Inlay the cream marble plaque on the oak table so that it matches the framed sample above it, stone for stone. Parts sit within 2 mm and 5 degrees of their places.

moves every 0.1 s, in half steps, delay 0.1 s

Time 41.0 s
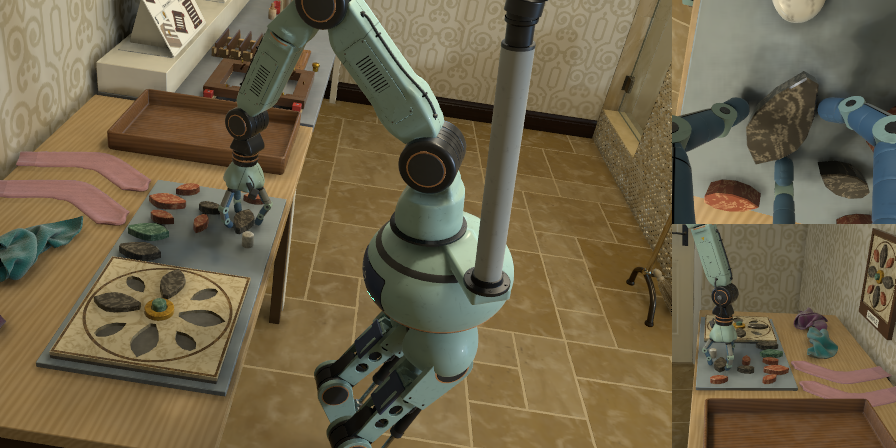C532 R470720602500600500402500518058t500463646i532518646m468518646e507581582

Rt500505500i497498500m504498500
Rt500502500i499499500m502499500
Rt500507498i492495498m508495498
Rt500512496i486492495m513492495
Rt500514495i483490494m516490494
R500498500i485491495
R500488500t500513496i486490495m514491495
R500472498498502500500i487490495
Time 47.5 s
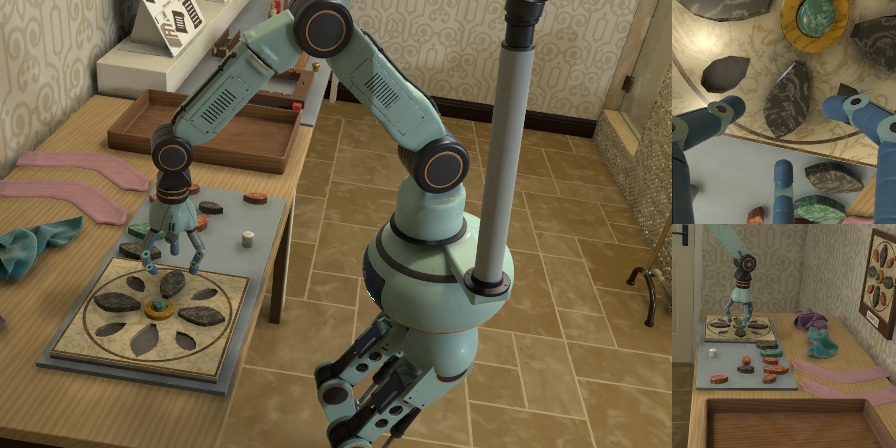C532 R443706533501600499405502530070t500457647i537521646m463521646e503584548

R471500533500440500500
R471500533500440502500
R471500533500440502500
R471500533500440502500
R471500533502438502500
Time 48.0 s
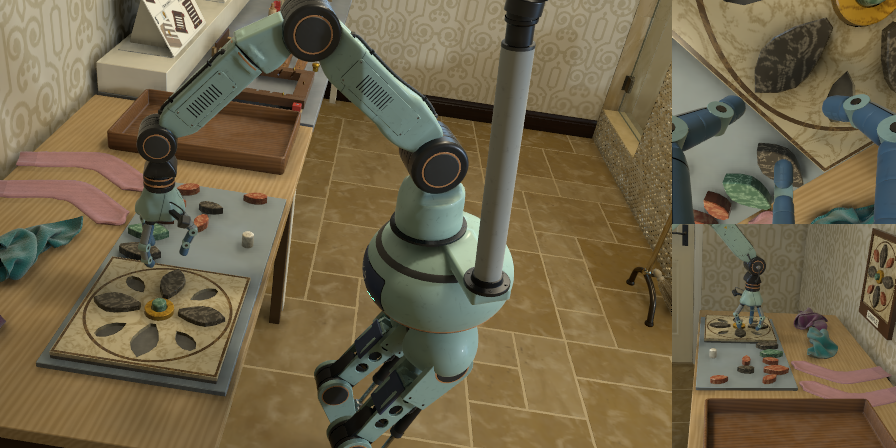C532 R434706543501600499406501467070t500457647i537521646m463521646e499588553

R473500533502440500500
R471500533500440500500
R471502533500438502500
R473504533500440502500
R473504533500440502500
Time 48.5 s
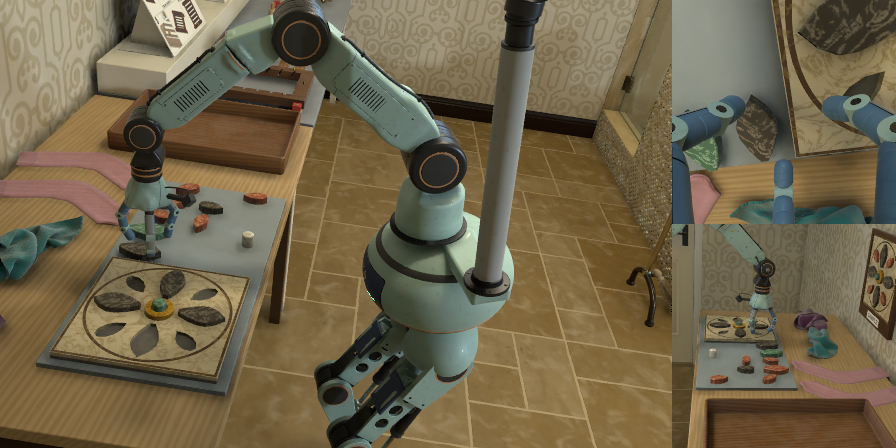C532 R426706552501600500439500420070t500457647i537521646m463521646e495592557

R471506531500440502500
R476508526502442502500
R483510521502450502500
R489512512500462500500
R495510505500474500500
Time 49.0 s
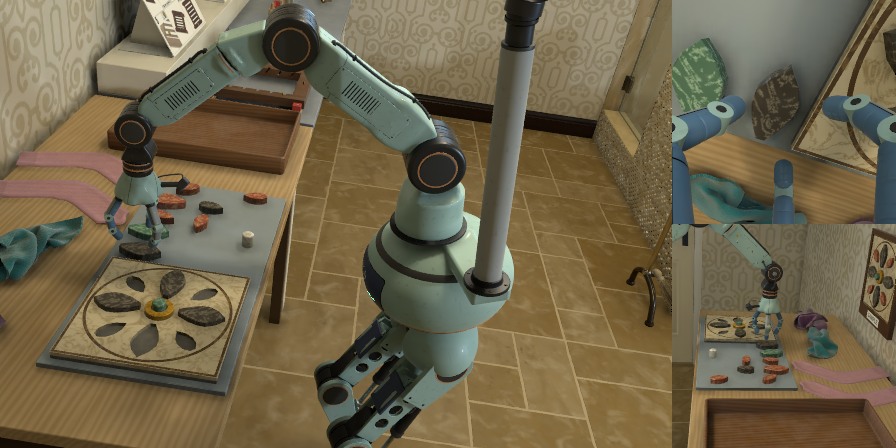C532 R420709559500600500484500401070t500457647i537521646m463521646e491596560

R498506502500488500500
R500502500500496500500
hold
hold
R502514502
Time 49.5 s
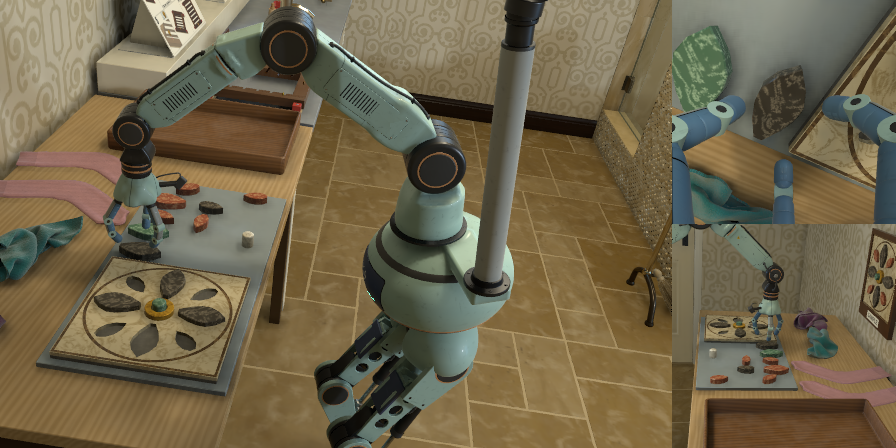C532 R420710559500600500490500401070t500457647i537521646m463521646e491597560

R502528502502502500500
R500536502
R500534502
R500530500
R500522500
